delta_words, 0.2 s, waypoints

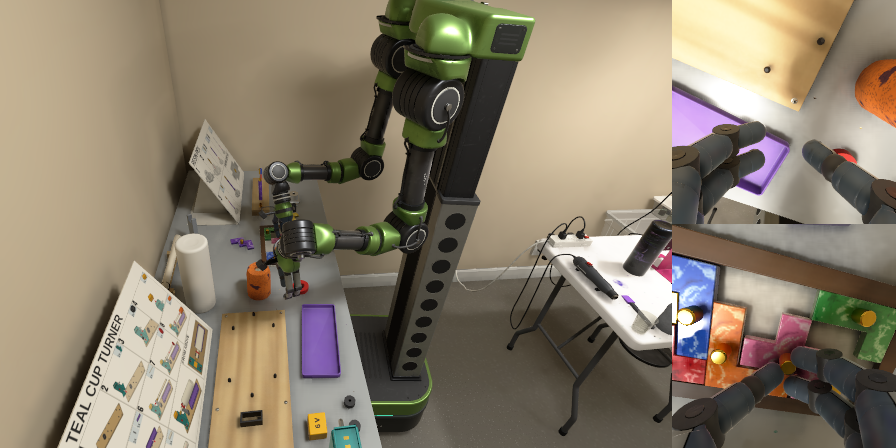R -125 847 1116, -3 100 7, -50 -7 86, 2, tips 0 -9 145, 12 14 147, -12 6 146. L -74 764 770, 0 100 0, -46 0 89, 27, tips 0 23 145, 12 -22 147, -12 -21 146. Base. Camera 1726, 5 57 82, 100 -8 0

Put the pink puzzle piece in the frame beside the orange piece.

R right 2 down 4 close 2t500503499i500495498m500500500 L away 1 tipaway 0 open 1t500500500i500500499m500500500 B500500500
